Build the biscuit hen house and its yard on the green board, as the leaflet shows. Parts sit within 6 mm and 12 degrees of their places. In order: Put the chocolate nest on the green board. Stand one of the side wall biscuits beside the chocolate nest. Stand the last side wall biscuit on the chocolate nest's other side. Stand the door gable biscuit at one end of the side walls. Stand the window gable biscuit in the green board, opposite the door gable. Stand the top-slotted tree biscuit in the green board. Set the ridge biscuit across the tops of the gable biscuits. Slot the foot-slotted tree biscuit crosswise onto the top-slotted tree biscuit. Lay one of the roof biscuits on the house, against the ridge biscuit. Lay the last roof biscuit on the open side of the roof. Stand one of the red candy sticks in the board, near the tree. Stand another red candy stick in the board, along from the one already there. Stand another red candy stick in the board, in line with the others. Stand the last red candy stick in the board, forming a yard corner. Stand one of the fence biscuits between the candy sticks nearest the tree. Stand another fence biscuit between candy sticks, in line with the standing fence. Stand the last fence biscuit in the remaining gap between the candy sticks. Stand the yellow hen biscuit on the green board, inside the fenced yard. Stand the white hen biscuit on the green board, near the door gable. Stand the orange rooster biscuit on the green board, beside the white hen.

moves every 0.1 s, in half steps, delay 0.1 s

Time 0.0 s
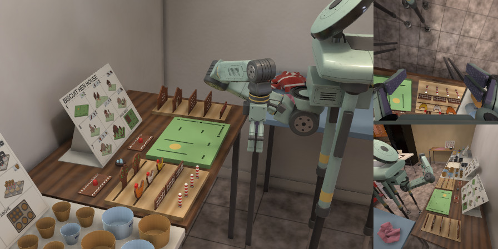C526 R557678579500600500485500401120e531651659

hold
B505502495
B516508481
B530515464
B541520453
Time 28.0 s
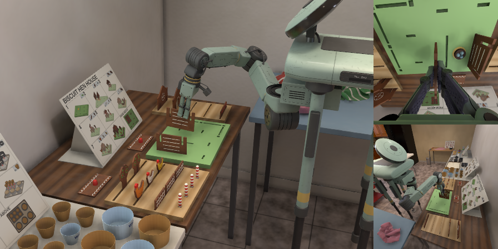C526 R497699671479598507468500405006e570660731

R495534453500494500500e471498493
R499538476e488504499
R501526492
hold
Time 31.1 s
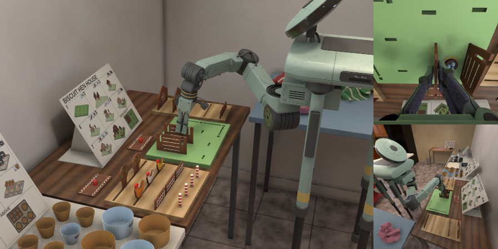C526 R496710665483598505471500404010e564662730

hold
R500474500500500500503
R500444502500500500506
R499418506
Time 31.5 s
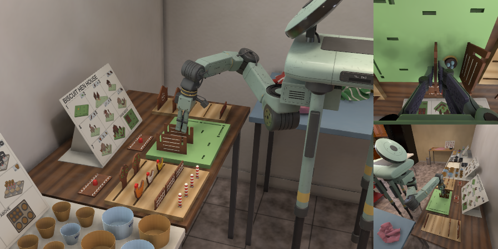C526 R496704665483598505471500404014e564660729

R499406512500502500505
R497408526500506500500
R497422540500512500503
R497448546500522500500
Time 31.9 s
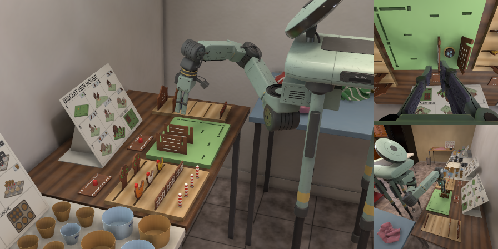C526 R496685670483598506467500406022e567653727

R494466548500532500523
R494478552500536500500
R495484560500538500500
R494488568500538500500
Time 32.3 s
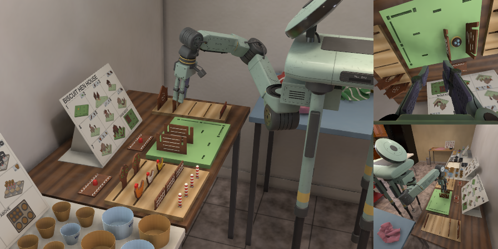C526 R495679682485598509444499417041e572649727

R492490570502538500500
R494494572502538500500
R494496572502536500500
R494500572500536500500
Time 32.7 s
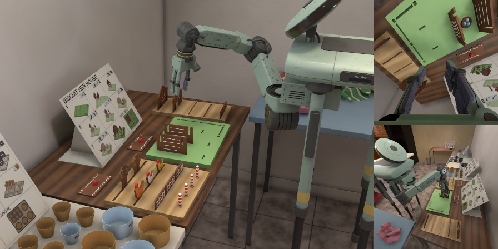C526 R493678697489598513423500436045e576647727

R494500572500538500500
R494502570502536500500
R494504572502538500500e508490497
R494508570500538500500e506492497
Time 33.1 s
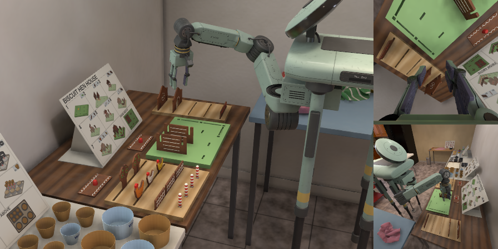C526 R492678713493599516408500461045e578646727

R492510570500536500500
R492512572502536500500
R494514572502538500500
R494514570502536502500
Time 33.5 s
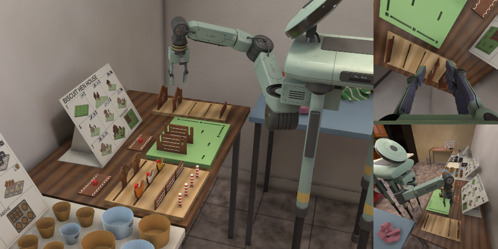C526 R490681728498599517401500487045e578646726

R494516572502536502500
R495518564500536500500
R493520558500536500500
R494524550502532500500
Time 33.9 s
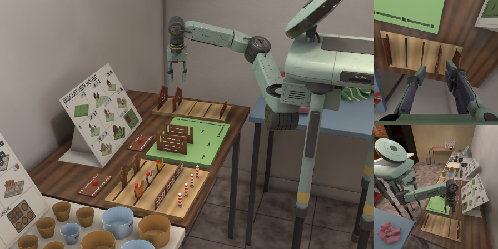C526 R489684742503599516401500515045e574648727

R497528544502528500500
R496540536502516500500
R497548526
R499532512
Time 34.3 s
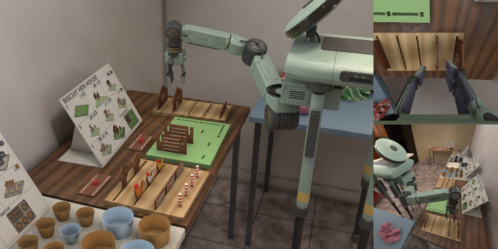C526 R488693750505598517404500528045e573652728

R500510504500500502500
hold
hold
R498512498500500500497
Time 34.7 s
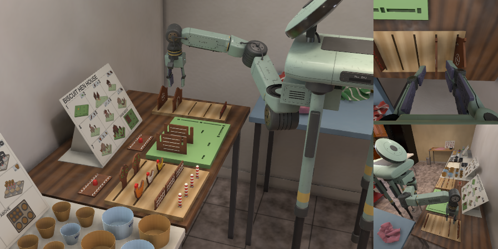C526 R488694751504599517404500528045e573653729

R498524500
R498532500500500500495
R498532500500500500494
R498530500
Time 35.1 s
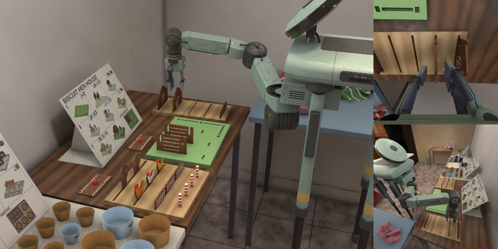C526 R488699751505599517404500528038e573655729

R498524500500500500497
R500518500
R500514500
R500508500
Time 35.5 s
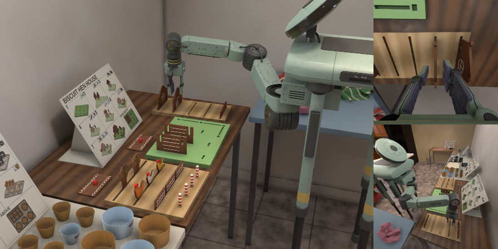C526 R488705751505599517404500528033e574657730

hold
hold
R500498500500500500503
R500498500500500500506
hold
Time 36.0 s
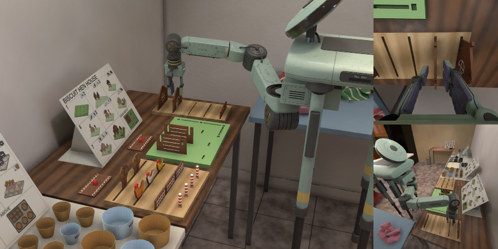C526 R488705751505599517404500528036e574657731

R500498500500500500506
hold
R500500500500500500503
R500502500
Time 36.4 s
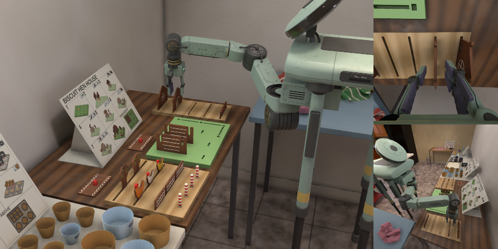C526 R488704751505599517404500528043e574657730

hold
R500502500
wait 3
R500498500500500500497
R500498500500500500494
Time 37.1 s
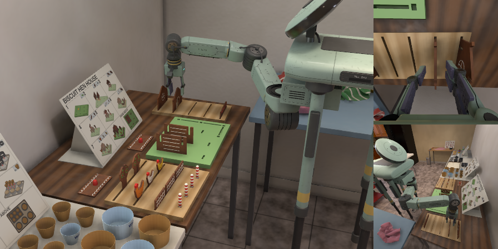C526 R488705751505599517404500528045e574657731

R500498500
R500498500500500500491
hold
R500500500500500500488
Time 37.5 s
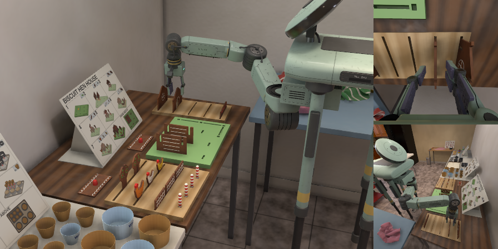C526 R488704751505599517404500528044e574657730

R500502500
R500504500
hold
hold
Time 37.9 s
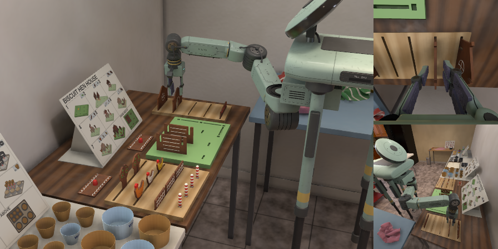C526 R488705751505599517404500528033e574657731

hold
R500498500500500500503
R500498500500500500506
hold
R500498500500500500506
hold
